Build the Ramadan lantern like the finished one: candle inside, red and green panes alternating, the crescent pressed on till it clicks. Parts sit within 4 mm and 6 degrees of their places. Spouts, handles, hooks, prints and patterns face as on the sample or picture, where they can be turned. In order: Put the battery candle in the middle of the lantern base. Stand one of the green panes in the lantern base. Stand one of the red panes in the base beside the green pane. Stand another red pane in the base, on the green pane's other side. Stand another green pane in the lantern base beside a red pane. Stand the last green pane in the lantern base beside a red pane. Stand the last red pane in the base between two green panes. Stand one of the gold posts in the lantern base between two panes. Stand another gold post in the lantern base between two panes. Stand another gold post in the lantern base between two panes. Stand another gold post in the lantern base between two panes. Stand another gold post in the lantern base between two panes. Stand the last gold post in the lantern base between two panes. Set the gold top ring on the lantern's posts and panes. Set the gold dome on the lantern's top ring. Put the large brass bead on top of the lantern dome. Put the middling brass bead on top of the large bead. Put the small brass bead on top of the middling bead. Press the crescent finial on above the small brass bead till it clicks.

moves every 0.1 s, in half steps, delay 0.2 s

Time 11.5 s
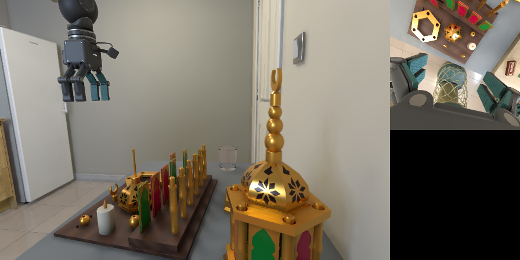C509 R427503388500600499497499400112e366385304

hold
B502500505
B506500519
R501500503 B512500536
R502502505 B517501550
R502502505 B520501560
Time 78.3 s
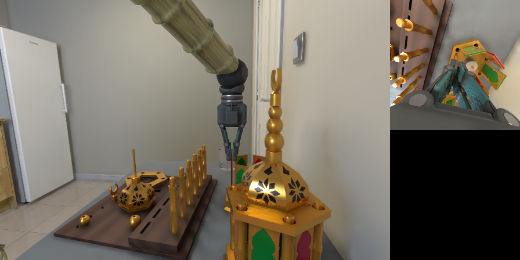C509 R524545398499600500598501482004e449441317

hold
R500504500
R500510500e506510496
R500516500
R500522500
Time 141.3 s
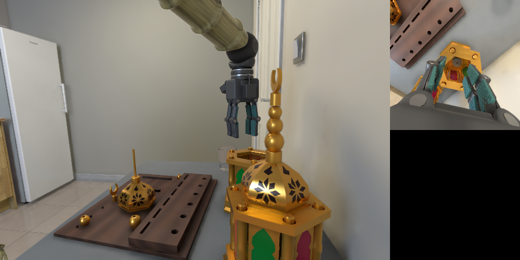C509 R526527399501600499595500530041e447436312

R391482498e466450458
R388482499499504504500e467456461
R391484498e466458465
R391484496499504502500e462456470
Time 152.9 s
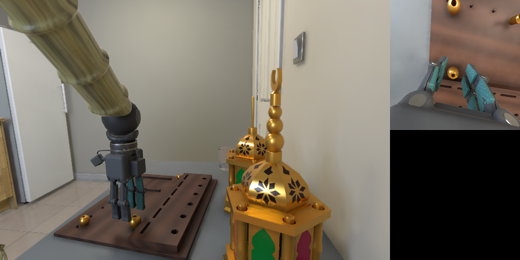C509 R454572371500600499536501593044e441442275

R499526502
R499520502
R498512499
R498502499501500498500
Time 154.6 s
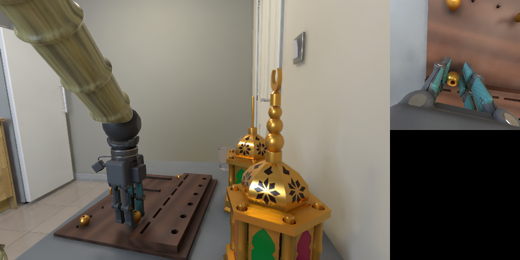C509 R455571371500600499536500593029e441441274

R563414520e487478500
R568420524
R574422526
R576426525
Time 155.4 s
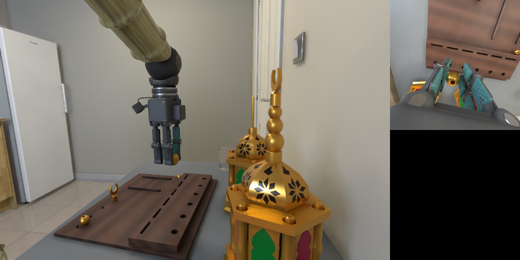C509 R483535380499600499536501593029e438434279

R576428526
R576430525e511496542
R578430525e512500544
R578430525e511498553
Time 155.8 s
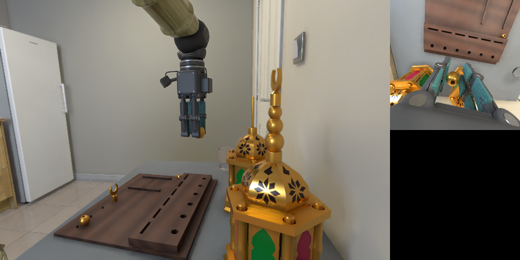C509 R501520385499600499536501593029e440432288

R577430527e512500557
R577432529
R578436525
R572450523
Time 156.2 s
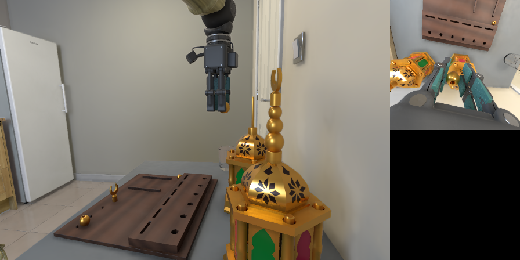C509 R518504391499600499536501593029e443433301

R560466521
R542488515
R525508509
R512510502501500498500
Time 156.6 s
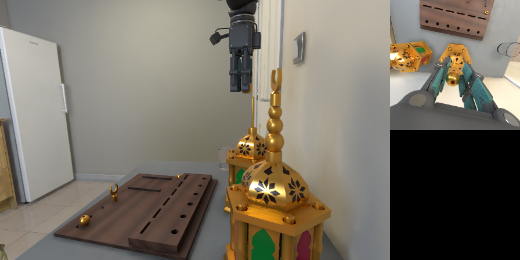C509 R533494396499600499536501593029e446435315

hold
hold
hold
R499504502
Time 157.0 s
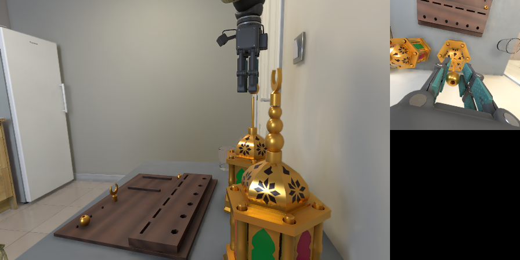C509 R535496396499600499536501593029e447436316

R497510501
R498516499
R500522500e506514494
R500532500
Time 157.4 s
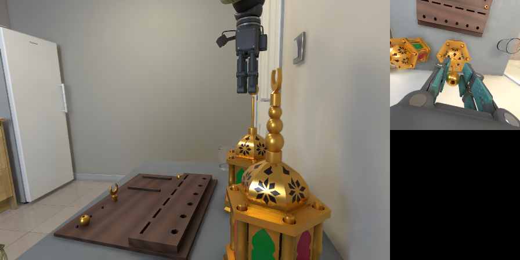C509 R535497396500600499536501593029e447437315

R500542500
R499548502
R497550501
R497554501
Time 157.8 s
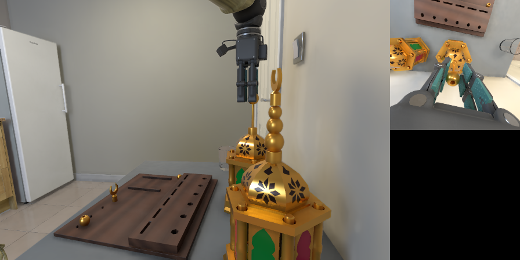C509 R535505396499600499536501593029e449440314

R500552500
R500542500e508520494
R499528502e506516494
R498514499
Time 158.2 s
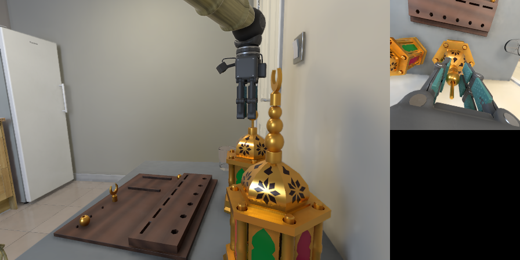C509 R535517396499600499536501593029e450444313

hold
R500500500
hold
R500500500500500500511
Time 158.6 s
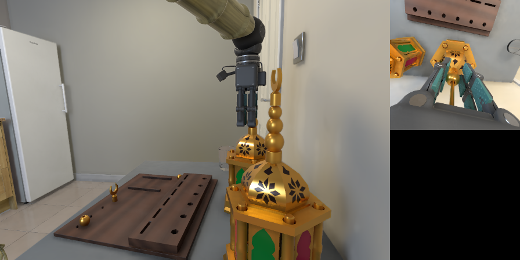C509 R535520396500600499536501593029e451445313

hold
hold
hold
hold
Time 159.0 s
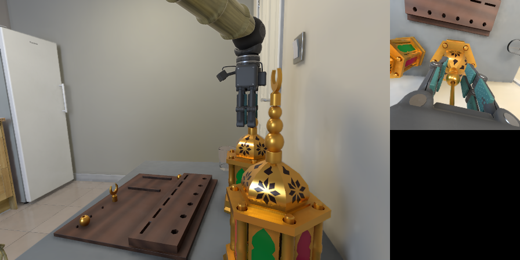C509 R535520396500600499536501593040e451445313

hold
R499478502
R494456500
R470446496500504500500
R442454490500508500500
R422484486500516500500e474460446
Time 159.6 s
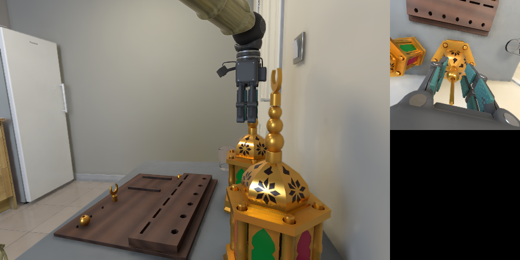C509 R534514396500600500536501593040e449441311

R412518484500522500497e478470441
R410540485499520502500e479476444
R406546484499518502500e480480448
R402548483499516502500e479482452
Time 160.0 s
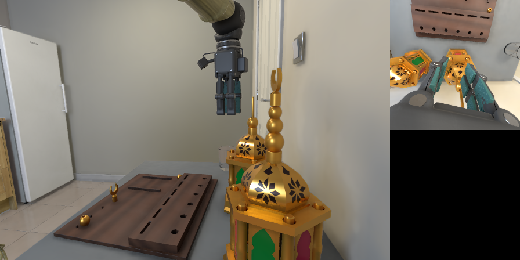C509 R517513393501600500548500588037e443433299

R402546483499514502500e479482457
R404546483501516503500e482484462
R403546485501516503500e482486466
R402548483499514502500e483486471
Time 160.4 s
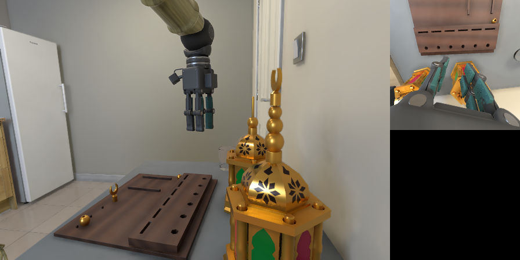C509 R496523389501600499558500581037e438429289

R404548483499514502500e483486477
R404546483499516502500e483486481
R404546483499516502500e484486484
R405546482499516502500e487486489
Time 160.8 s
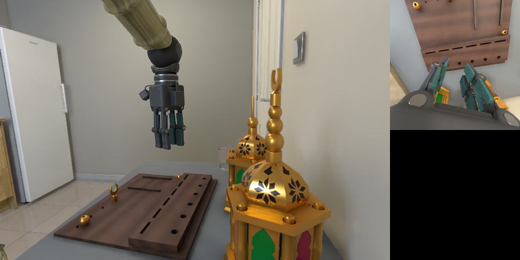C509 R475534386500600500567500574037e434425284

R404546483499514502500e489486496
R404546483499514502500e490486503
R406546484500516500500e491484507
R406546484500516500500e493484514
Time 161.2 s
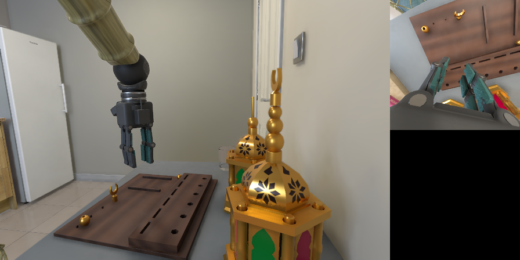C509 R453544382500600499575500566037e431422283

R406548484499516502500e498484525
R412554484499518502500e503488535
R424560486499516502500e510496544
R444562491499510502500e518506546
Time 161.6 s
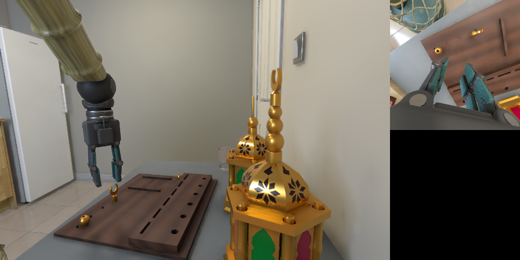C509 R433555378500600499583500555037e431418289

R463558496500506500500e523514544
R480548497e522518533
R492534499e515514522
R498516499e507508509
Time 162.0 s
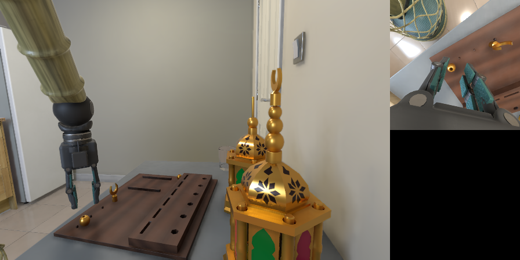C509 R422568376500600499587500549037e435421299

Re502502501
hold
R500500500500502500500
hold
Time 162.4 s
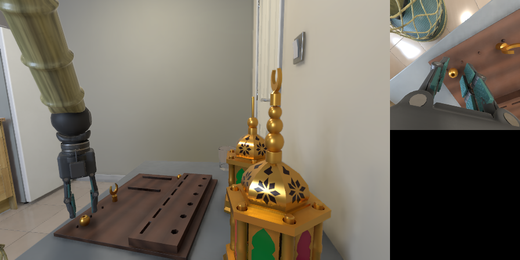C509 R421571376500600499587500549037e436422300

hold
R498506499
R498514499
R500520500
